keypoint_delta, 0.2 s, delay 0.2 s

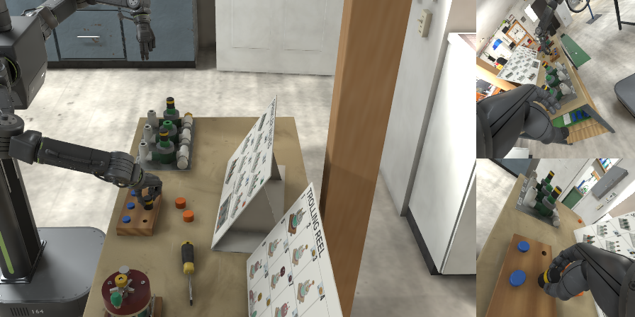R -255 935 1156, 0 100 0, 54 0 84, 21, tips 12 22 104, 20 56 105, 5 56 105, -8 34 49, -18 33 44. L -357 792 1858, 1 100 0, -29 0 96, 31, tips 13 -17 105, 20 -61 105, 6 -61 105, -9 -34 55, -18 -32 50. Base. Camera 995, 0 56 83, 100 -1 0

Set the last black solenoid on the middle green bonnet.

R501491500507500513491500489t502518495i499492498m499491497r500501499l500502499 Lt500500500i500501500m500500500r500500499l500500500 B500500500
